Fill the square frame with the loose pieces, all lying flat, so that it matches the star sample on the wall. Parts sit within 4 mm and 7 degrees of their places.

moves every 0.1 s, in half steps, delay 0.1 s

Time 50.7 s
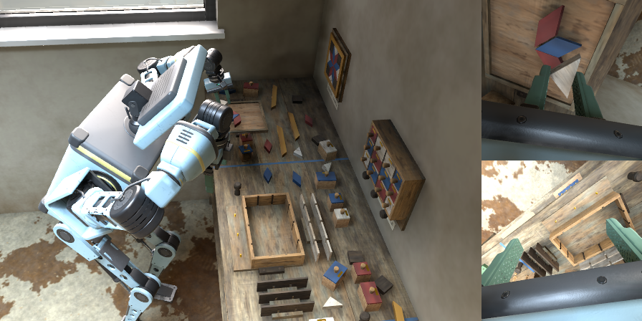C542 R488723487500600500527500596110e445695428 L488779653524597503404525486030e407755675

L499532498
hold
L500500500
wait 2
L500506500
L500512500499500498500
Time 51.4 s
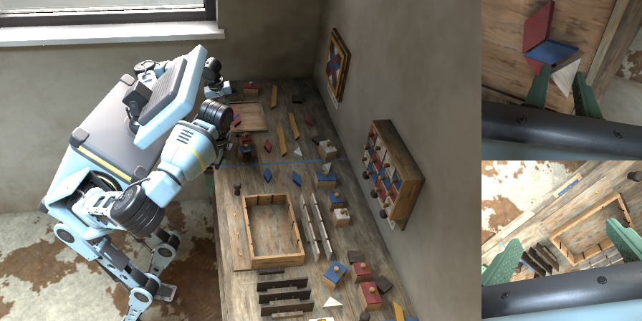C542 R488723487500600500527500596110e445695428 L488787653525597504404525488030e404756674

L499518498
L500520500
L503520501
L504516501
L504510501
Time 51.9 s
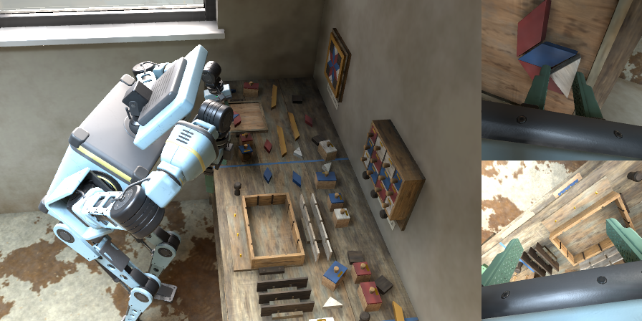C542 R488723487500600500527500596110e445695428 L488792653526597503404526488030e402757674

hold
hold
L500500500500500500510
L500500500500500500507
hold
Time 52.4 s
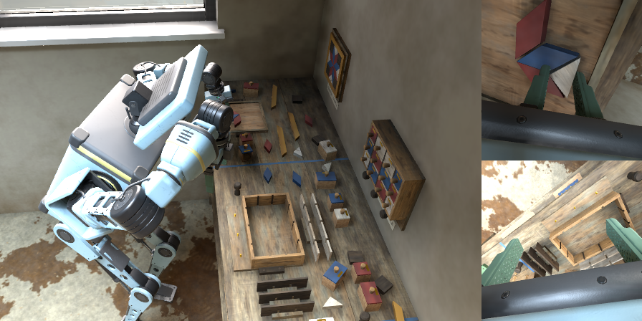C542 R488723487500600500527500596110e445695428 L489793653526597503404526488038e402757674

hold
hold
hold
L500466500
L501430497500500500508
L508408485499498503500
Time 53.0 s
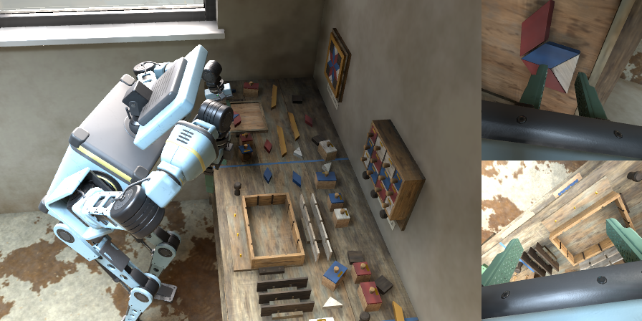C542 R488723487500600500527500596110e445695428 L489788653526597503404526488037e403757674

L517402467497496505500
L533428435496494508500
L548462407497492509500
L555486392499490509500
L555496385499490509500
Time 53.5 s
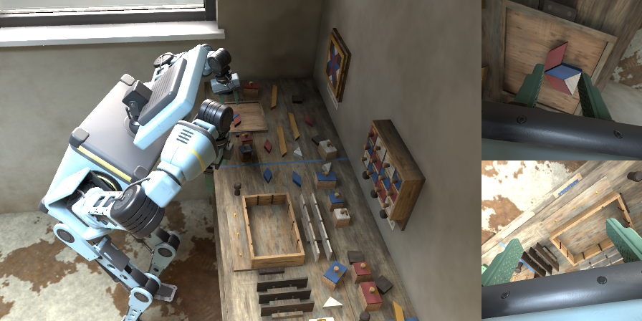C542 R488723487500600500527500596110e445695428 L497770637520598502404520482045e426750679

L555500385496492508500
L556500387496492508500
L556500387496490508500
L556500387498490507500
L556500387498492507500
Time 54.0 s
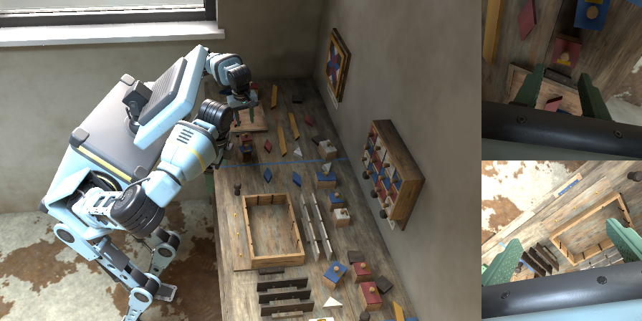C542 R488723487500600500527500596110e445695428 L511770606513599502404512474045e464739672

L553500386496492508500
L554500388498492507500
L557502389498492507500
L557512389498492507500
L552528395498492507500
